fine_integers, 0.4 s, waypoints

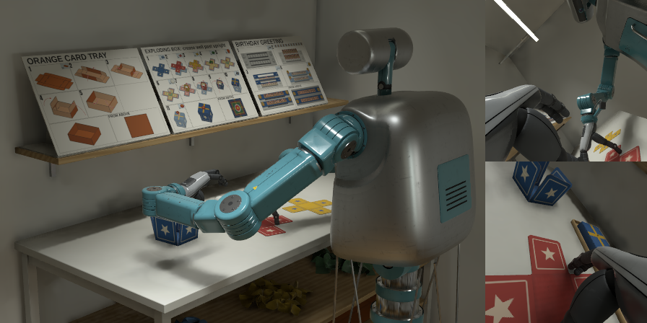R 509 6 12, 0 0 -100, 89 45 0, 96, tips 15 -18 120, 21 111 121, 4 112 122. L 448 260 160, 0 -81 -59, 0 59 -81, 70, tips 15 -4 124, 21 -89 125, 4 -89 125. Base. Camera -897 1689 740, 64 -73 -24, -75 -66 1
50883,618,1187,16497,26715,71,9600,1501,-1767,11990,2120,11109,12117,417,11170,12205,44792,26024,15995,-48,-27989,14196,6977,1493,-446,12442,2115,-8949,12535,446,-8897,12501,0,0,0

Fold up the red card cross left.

47509,581,686,14217,28040,17,9600,1508,-1821,12048,2109,11114,12151,422,11147,12205,44860,26021,15987,-68,-27979,14169,7006,1510,-435,12440,2111,-8971,12534,445,-8876,12502,2,19,0
